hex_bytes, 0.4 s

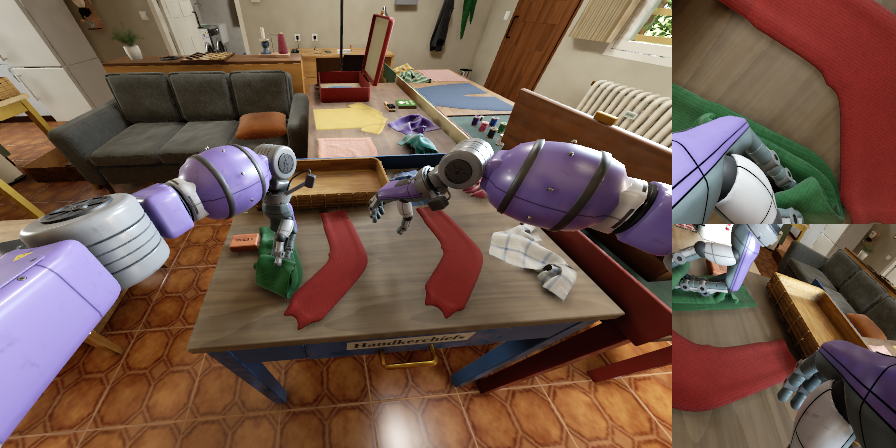R 128 390 393, 0 100 0, -77 0 64, 53, tips 15 13 124, 21 80 125, 4 81 125, -13 80 122. L -127 426 303, -10 50 -86, -6 -87 -50, 17, tips 15 -30 124, 22 -61 128, 4 -62 126, -14 -65 123. Base. Head -5 45. Camera 1267, 0 71 71, 100 0 0

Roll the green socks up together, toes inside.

80080080080080080074080080080080080080080080080080080080080381F7B08008008008C880280E8038027E87FB7FE7D57FD80E7EE7FD800800800800800
